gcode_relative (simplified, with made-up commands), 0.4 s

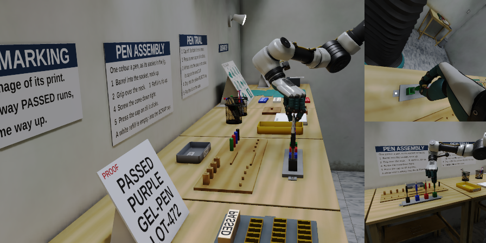R 387 -389 132, 0 0 -100, -5 100 0, 4, tips 15 35 125, 25 53 126, 7 55 126, -10 40 66, -22 39 59. Base. Camera 1478 355 394, -62 -76 -20, -77 64 -5

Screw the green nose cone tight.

G91 G1 X-0.2 Y-1.6 Z-0.7 A-0.1 B-0.1 C-35.6 S0.0
M100 (thumb) 1.6 11.6 -4.2
M100 (index) -1.4 -0.7 -2.3
M100 (middle) -1.1 -3.0 -2.6
M100 (ring) 0.0 0.0 -3.8
M100 (little) 0.8 0.1 -2.3
